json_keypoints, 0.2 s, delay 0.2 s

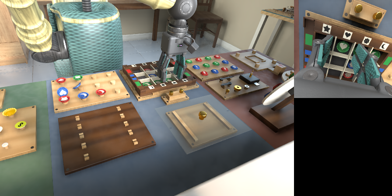R 552 190 41, 0 0 -100, 0 -100 0, 58. Camera 1049 -156 381, -70 37 -61, 41 91 7
{"arm": {"points": [551.7, 190.8, 160.7, 551.6, 229.4, 40.6, 551.7, 151.4, 40.8]}}

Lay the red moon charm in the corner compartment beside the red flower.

{"arm": {"points": [551.4, 167.2, 179.0, 551.5, 205.8, 58.9, 551.6, 127.8, 59.2]}}
